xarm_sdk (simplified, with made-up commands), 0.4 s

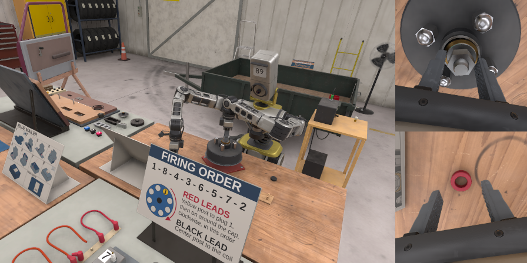R 484 -299 51, 0 0 -100, -87 -49 0, 55. L 301 -86 180, 0 0 -100, 88 48 0, 41. Base. Camera 1434 422 865, -75 -46 -47, -55 83 6
right.set_servo_cartesian([483.6, -299.5, 51.1, -179.9, 0.0, -60.9])
right.set_gripper_position(422)
left.set_servo_cartesian([301.4, -85.7, 179.6, 180.0, -0.1, 118.9])
left.set_gripper_position(316)
base.move(0.0, 0.0, 0.0)

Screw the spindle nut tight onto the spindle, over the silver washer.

right.set_servo_cartesian([483.3, -299.7, 51.0, -179.9, 0.0, -60.9])
left.set_servo_cartesian([301.6, -86.0, 180.5, 179.9, -0.1, 168.7])
base.move(-0.1, -0.1, 0.0)
